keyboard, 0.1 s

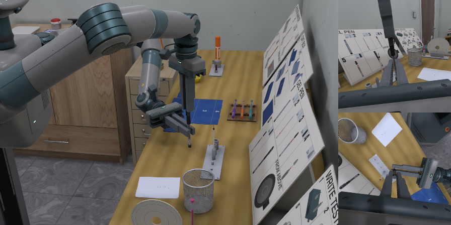R 31 631 1262, 0 100 -1, -56 1 83, 13. L 32 720 1260, 55 1 -83, -83 0 -55, 10. Base. Camera 828, -2 46 89, 100 4 0

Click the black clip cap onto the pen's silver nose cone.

R> x6 L> x10
